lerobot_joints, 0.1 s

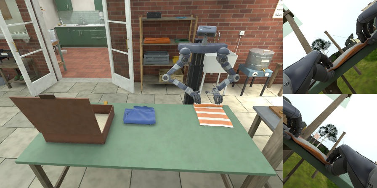R joints 83 35 -145 97 -91 -52 118, 460 -85 817, 82 14 -56, 54 15 83, 7, tips 15 36 124, 21 57 125, 4 59 125, -12 54 122, -28 54 110. L joints 84 36 -145 96 -94 -51 122, 463 93 814, 82 -16 -55, -53 16 -83, 12, tips 15 -35 124, 21 -61 125, 4 -62 125, -13 -59 122, -28 -61 109. Torso joints 548. Base. Camera 1811 -606 1744, -85 -5 -52, -5 100 -2
{"right_j1.pos": 83.3, "right_j2.pos": 34.9, "right_j3.pos": -144.8, "right_j4.pos": 96.9, "right_j5.pos": -91.4, "right_j6.pos": -52.0, "right_j7.pos": 117.7, "right_grip.pos": 7, "right_thumb_x.pos": 15.5, "right_thumb_y.pos": 36.0, "right_thumb_z.pos": 124.4, "right_index_x.pos": 21.1, "right_index_y.pos": 57.4, "right_index_z.pos": 125.1, "right_middle_x.pos": 4.2, "right_middle_y.pos": 58.7, "right_middle_z.pos": 125.5, "right_ring_x.pos": -12.3, "right_ring_y.pos": 54.3, "right_ring_z.pos": 122.1, "right_little_x.pos": -27.7, "right_little_y.pos": 54.5, "right_little_z.pos": 109.5, "left_j1.pos": 83.5, "left_j2.pos": 36.5, "left_j3.pos": -144.5, "left_j4.pos": 95.8, "left_j5.pos": -94.3, "left_j6.pos": -51.0, "left_j7.pos": 122.1, "left_grip.pos": 12, "left_thumb_x.pos": 15.4, "left_thumb_y.pos": -34.7, "left_thumb_z.pos": 123.9, "left_index_x.pos": 21.2, "left_index_y.pos": -60.8, "left_index_z.pos": 125.0, "left_middle_x.pos": 4.0, "left_middle_y.pos": -62.1, "left_middle_z.pos": 125.3, "left_ring_x.pos": -12.6, "left_ring_y.pos": -58.6, "left_ring_z.pos": 122.2, "left_little_x.pos": -28.1, "left_little_y.pos": -60.7, "left_little_z.pos": 109.5, "t1.pos": 548.5, "forward.pos": 0.0, "left.pos": 0.0, "turn_left.pos": 0.0}

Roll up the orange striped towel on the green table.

{"right_j1.pos": 83.2, "right_j2.pos": 34.9, "right_j3.pos": -144.8, "right_j4.pos": 96.9, "right_j5.pos": -91.4, "right_j6.pos": -52.0, "right_j7.pos": 117.8, "right_grip.pos": 7, "right_thumb_x.pos": 15.5, "right_thumb_y.pos": 36.1, "right_thumb_z.pos": 124.4, "right_index_x.pos": 21.1, "right_index_y.pos": 57.1, "right_index_z.pos": 125.0, "right_middle_x.pos": 4.3, "right_middle_y.pos": 58.8, "right_middle_z.pos": 125.6, "right_ring_x.pos": -12.9, "right_ring_y.pos": 53.5, "right_ring_z.pos": 122.0, "right_little_x.pos": -27.6, "right_little_y.pos": 54.4, "right_little_z.pos": 109.5, "left_j1.pos": 83.5, "left_j2.pos": 36.5, "left_j3.pos": -144.5, "left_j4.pos": 95.8, "left_j5.pos": -94.3, "left_j6.pos": -51.0, "left_j7.pos": 122.2, "left_grip.pos": 0, "left_thumb_x.pos": 17.4, "left_thumb_y.pos": -53.7, "left_thumb_z.pos": 116.9, "left_index_x.pos": 20.2, "left_index_y.pos": -50.8, "left_index_z.pos": 122.0, "left_middle_x.pos": 4.0, "left_middle_y.pos": -56.0, "left_middle_z.pos": 123.4, "left_ring_x.pos": -12.5, "left_ring_y.pos": -56.5, "left_ring_z.pos": 122.1, "left_little_x.pos": -28.0, "left_little_y.pos": -58.4, "left_little_z.pos": 109.5, "t1.pos": 548.4, "forward.pos": 0.1, "left.pos": 0.0, "turn_left.pos": 0.0}
